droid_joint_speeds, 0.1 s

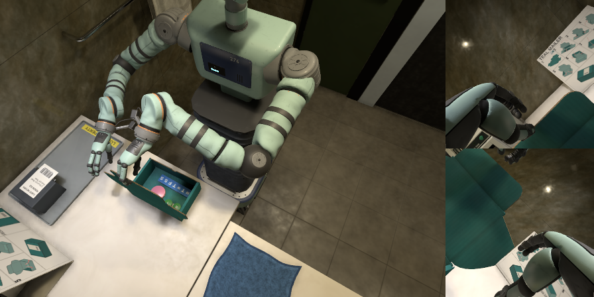R joints 23 49 -19 117 35 -49 47, 548 -219 981, 54 18 -82, 78 26 57, 72, tips 13 -3 105, 18 82 105, 4 82 106. L joints 80 20 -52 99 60 -127 116, 551 -39 1114, 41 2 -91, -91 -3 -41, 20, tips 13 -23 104, 18 -56 105, 4 -56 106. Torso joints 270. Base. Camera 660 331 1757, -41 -26 -87, -50 86 -2

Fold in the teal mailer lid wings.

[0.24, -0.11, -0.01, -0.44, -0.15, 0.42, -0.22, 0.11, 0.000, 0.000, 0.000, 0.000, 0.000, 0.000, 0.000, 0.000, 0.000, -0.01, 0.00, 0.01, 0.03, 0.01, -0.04, 0.02, 0.75, 0.000, 0.000, 0.000, 0.000, 0.000, 0.000, 0.000, 0.000, 0.000, 0.000, 0.000, 0.000, 0.00]
